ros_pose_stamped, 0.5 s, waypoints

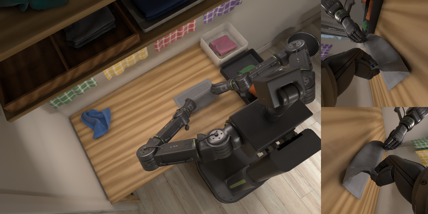R 394 -47 896, 55 -2 -83, 7 100 3, 0, tips 14 40 100, 13 54 106, 3 50 106, -11 44 102, -23 46 92. L 397 148 896, 55 -1 -83, -3 100 -3, 3, tips 14 -35 103, 17 -50 105, 4 -51 106, -10 -44 103, -23 -45 92. Base. Camera -59 452 2288, 36 -11 -93, -52 -85 -10
right_pose: {position: {x: 0.3937, y: -0.0469, z: 0.8960}, orientation: {x: 0.038, y: 0.957, z: 0.004, w: 0.289}}
right_gripper: {position: 0.0000}
right_thumb: {thumb_x: 0.0138, thumb_y: 0.0403, thumb_z: 0.1004}
right_index: {index_x: 0.0132, index_y: 0.0538, index_z: 0.1057}
right_middle: {middle_x: 0.0026, middle_y: 0.0499, middle_z: 0.1056}
right_ring: {ring_x: -0.0105, ring_y: 0.0438, ring_z: 0.1022}
right_little: {little_x: -0.0231, little_y: 0.0460, little_z: 0.0919}
left_pose: {position: {x: 0.3974, y: 0.1476, z: 0.8961}, orientation: {x: -0.020, y: 0.958, z: -0.010, w: 0.287}}
left_gripper: {position: 0.0026}
left_thumb: {thumb_x: 0.0136, thumb_y: -0.0352, thumb_z: 0.1029}
left_index: {index_x: 0.0170, index_y: -0.0500, index_z: 0.1051}
left_middle: {middle_x: 0.0036, middle_y: -0.0507, middle_z: 0.1058}
left_ring: {ring_x: -0.0104, ring_y: -0.0445, ring_z: 0.1026}
left_little: {little_x: -0.0229, little_y: -0.0454, little_z: 0.0922}
base: {forward: 0.0000, left: 0.0000, turn_left: 0.000}

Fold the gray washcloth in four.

right_pose: {position: {x: 0.4470, y: -0.0485, z: 0.8670}, orientation: {x: 0.043, y: 0.983, z: 0.038, w: 0.175}}
right_thumb: {thumb_x: 0.0168, thumb_y: 0.0601, thumb_z: 0.0893}
right_index: {index_x: 0.0164, index_y: 0.0323, index_z: 0.0971}
right_middle: {middle_x: 0.0037, middle_y: 0.0399, middle_z: 0.1006}
right_ring: {ring_x: -0.0105, ring_y: 0.0446, ring_z: 0.1021}
right_little: {little_x: -0.0230, little_y: 0.0460, little_z: 0.0919}
left_pose: {position: {x: 0.4511, y: 0.1446, z: 0.8673}, orientation: {x: -0.021, y: 0.984, z: -0.045, w: 0.173}}
left_gripper: {position: 0.0000}
left_thumb: {thumb_x: 0.0139, thumb_y: -0.0448, thumb_z: 0.0988}
left_index: {index_x: 0.0168, index_y: -0.0420, index_z: 0.1022}
left_middle: {middle_x: 0.0032, middle_y: -0.0458, middle_z: 0.1034}
left_ring: {ring_x: -0.0104, ring_y: -0.0444, ring_z: 0.1026}
left_little: {little_x: -0.0228, little_y: -0.0454, little_z: 0.0922}
base: {forward: 0.0000, left: 0.0001, turn_left: 0.000}
